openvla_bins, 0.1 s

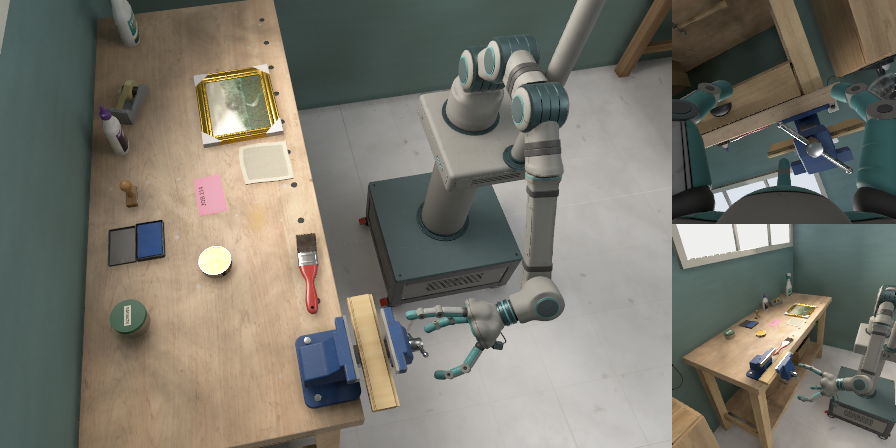R 228 285 1321, -89 39 25, -19 18 -97, 162, tips 0 -86 179, 70 40 179, -92 53 179. Camera 2130, 0 -52 -85

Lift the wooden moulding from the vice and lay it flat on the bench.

128 119 125 140 135 131 212 128 129 128 126 127 128 128 128 128
